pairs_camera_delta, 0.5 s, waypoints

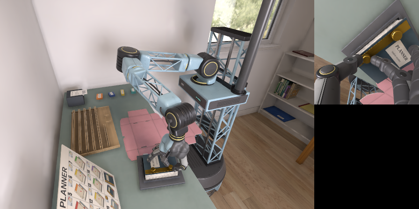R 62 268 750, -7 82 57, -83 -36 42, 15, tips 0 -20 176, 30 97 176, 0 18 178, -30 108 170. Base. Camera 717, 3 -84 -55

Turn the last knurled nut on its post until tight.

position x=-1 y=+0 z=+1 rotation rx=+1.1 ry=-29.3 rz=-19.4 grip=+6 thumb thumb_x=+0 thumb_y=-4 thumb_z=+0 index index_x=+0 index_y=+1 index_z=+0 middle middle_x=+0 middle_y=+3 middle_z=+0 ring ring_x=+0 ring_y=+0 ring_z=+0 | base forward=+0 left=+0 turn_left=+0.0
